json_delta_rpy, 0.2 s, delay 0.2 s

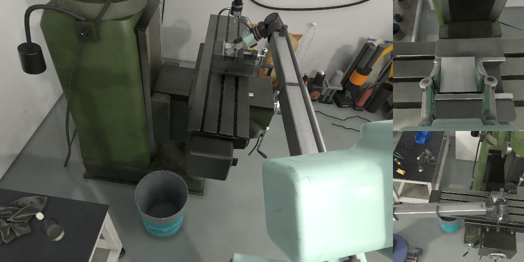R 1055 283 1111, -1 77 -64, 100 1 0, 49. Base. Camera -84 352 1778, 66 2 -75, 12 -99 8

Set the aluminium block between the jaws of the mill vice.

{"arm": {"position": {"x": -0.7, "y": 0.0, "z": -4.8}, "grip": 0.41}}
